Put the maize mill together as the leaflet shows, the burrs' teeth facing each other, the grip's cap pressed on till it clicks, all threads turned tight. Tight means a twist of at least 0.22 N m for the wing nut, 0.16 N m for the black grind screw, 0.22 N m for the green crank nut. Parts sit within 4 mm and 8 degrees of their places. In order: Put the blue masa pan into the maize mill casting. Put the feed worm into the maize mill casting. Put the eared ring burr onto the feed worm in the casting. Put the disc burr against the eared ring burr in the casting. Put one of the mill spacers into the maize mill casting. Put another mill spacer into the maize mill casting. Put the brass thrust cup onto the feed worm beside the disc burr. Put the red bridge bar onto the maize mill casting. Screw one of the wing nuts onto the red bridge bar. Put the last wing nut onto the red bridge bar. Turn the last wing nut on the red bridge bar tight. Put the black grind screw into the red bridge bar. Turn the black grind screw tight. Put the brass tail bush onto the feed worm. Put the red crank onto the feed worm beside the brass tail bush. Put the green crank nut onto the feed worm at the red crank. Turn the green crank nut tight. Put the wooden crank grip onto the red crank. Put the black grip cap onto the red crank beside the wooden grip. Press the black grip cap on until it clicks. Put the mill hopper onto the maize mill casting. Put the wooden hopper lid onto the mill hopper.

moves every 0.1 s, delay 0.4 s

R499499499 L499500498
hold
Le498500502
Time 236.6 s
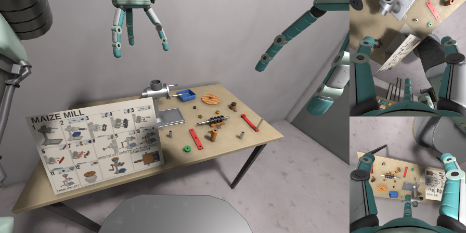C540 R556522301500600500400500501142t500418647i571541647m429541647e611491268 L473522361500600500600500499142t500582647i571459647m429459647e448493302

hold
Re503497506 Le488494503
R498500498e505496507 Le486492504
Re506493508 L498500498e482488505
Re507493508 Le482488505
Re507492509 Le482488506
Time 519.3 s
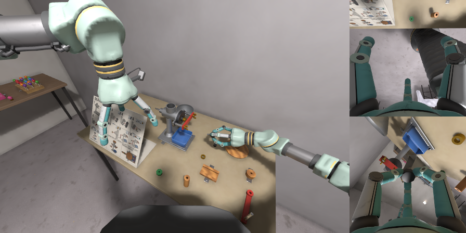C540 R551629367419534548460527412024t500481646i518510646m483510646e627586277 L465566323500600500600500499142t500582647i571459647m429459647e398512300

R466492521516500507500
R468495519510500504500
R477497512i473484482
hold
hold
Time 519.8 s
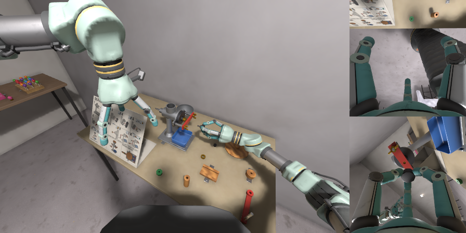C540 R539624376414505550458547422024t500481646i518510646m483510646e613605280 L465566323500600500600500499142t500582647i571459647m429459647e398512300

hold
hold
R500498499
hold
R501498500
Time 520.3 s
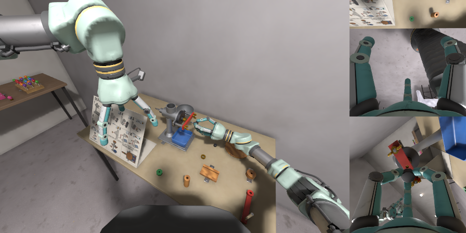C540 R532624381414500551456550425024t500481646i518510646m483510646e605609285 L465566323500600500600500499142t500582647i571459647m429459647e399512299

R501498499
hold
hold
hold
hold
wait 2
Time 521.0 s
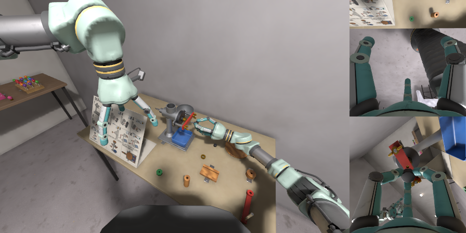C540 R532623381414501551456550425024t500481646i518510646m483510646e605609285 L465566323500600500600500499142t500582647i571459647m429459647e399512299

R499498499
R498498500
R497497500501501501500
R496497500
R496497501
R495498501
R494498502
R494498502i472484481m525485484
R494498503
R494498502
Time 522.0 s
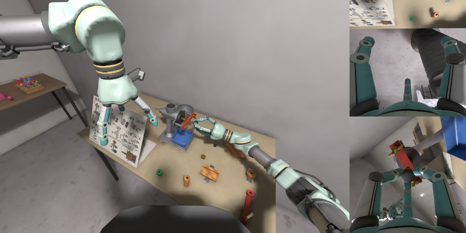C540 R531623381414499551455550426024t500481646i518510646m483510646e604610285 L465566323500600500600500499142t500582647i571459647m429459647e399512299

R494499502
R494498502
R494498502
R493498502
hold
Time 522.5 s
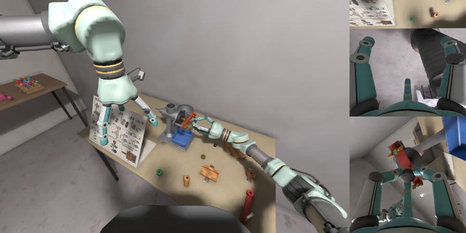C540 R529623383414499551455550426024t500481646i518510646m482510646e602610286 L465566323500600500600500499142t500582647i571459647m429459647e399512299

R496498500
hold
hold
R499498499498500502500
R499498499496500503500
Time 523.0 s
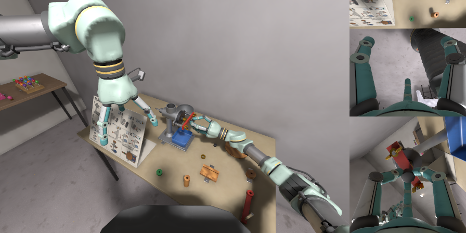C540 R526623384414499551455551426024t500481646i518510645m482510646e600610288 L465566323500600500600500499142t500582647i571459647m429459647e399512299

R499498499493500505500
R499498499488500507500
R499497499474499516500
R499497499458499525500
R499497499446499532500
R498497499442499535500
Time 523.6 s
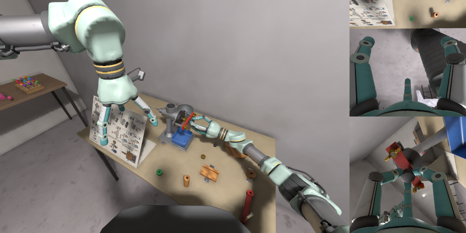C540 R526623384414499552454546424024t500481646i518510645m482510646e600610288 L465566323500600500600500499142t500582647i571459647m429459647e398512299

R498497499441500535500
R498497499441500536500
R498497499440499536500
R498497499440499536500e502482512
R498497499440499536500
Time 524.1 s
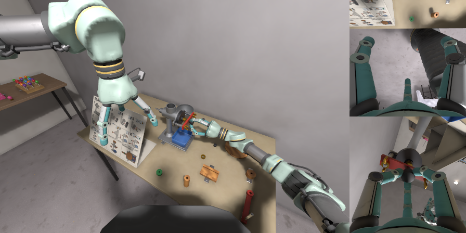C540 R526623384414499551450481416024t500481646i519510645m483510646e602606290 L465566323500600500600500499142t500582647i571459647m429459647e398512299

R498497499441499535500
R498497499441500536500
R498497499441500536500
R498496499441500536500
R499496499441499536500
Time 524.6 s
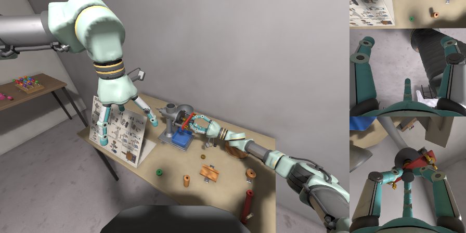C540 R526624384414500551483406470024t500480646i518510645m483510646e604600293 L465566323500600500600500499142t500582647i571459647m429459647e398512299

R499496499441499536500
R499496500440499536500
R499496500440500535500
R499496500440500535500
R499497500441500535500
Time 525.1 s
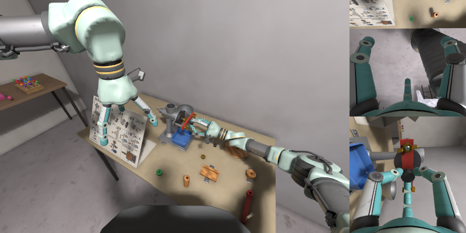C540 R526624384414499551532421552024t500480646i518510645m482509646e605594296 L465566323500600500600500499142t500582647i571459647m429459647e398512299

R499497500441500536500
R499497500441500536500
R499497500444500534500
R499497500460500524500
hold
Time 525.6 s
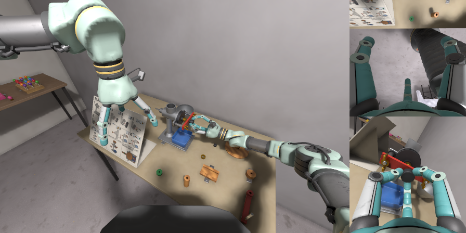C540 R526624384414500551551511586024t500480646i518510645m482509646e605587300 L465566323500600500600500499142t500582647i571459647m429459647e398512299

R499497500493500504500
hold
hold
hold
R499498499500500500500m526487484
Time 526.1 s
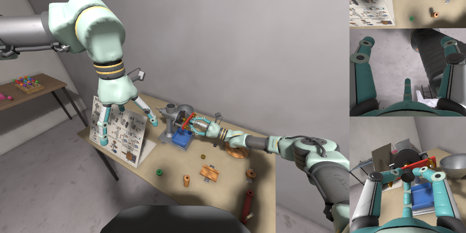C540 R526624384414499551530579553024t500480646i518510645m482509646e604582303 L465566323500600500600500499142t500582647i571459647m429459647e398512300

hold
hold
hold
R499498499503500498500t500513494i483489490m517491492
R499497500505500496500t500502499i497498499m503498499
R499497500509500494500t500499500i501500500m499500500
